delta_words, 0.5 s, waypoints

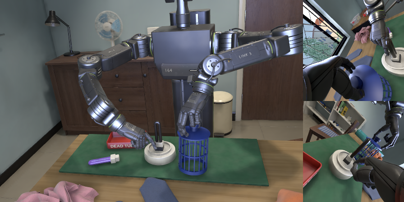R -89 522 803, 9 100 -2, 97 -10 -22, 0, tips 27 65 80, 24 92 102, 4 34 53, -8 31 49, -18 31 46. L 85 419 741, 2 100 -7, 73 3 68, 53, tips 12 -5 104, 19 -73 105, 5 -69 105, -8 -34 52, -18 -33 47. Camera 1357, -4 39 92, 100 9 0

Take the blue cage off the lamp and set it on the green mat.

R right 0t500501499i500500500m500500500r500500500l500500500 L down 3 tipaway 0 close 40t502470495i499516499m500514497r500500500l500500500
